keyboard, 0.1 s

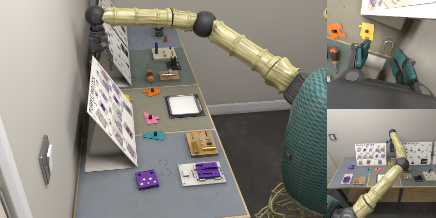R -283 754 1466, 2 100 -1, -99 1 -16, 65. Base. Camera 930, 0 56 83, 100 1 0

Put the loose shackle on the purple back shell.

> a5 f2 s1
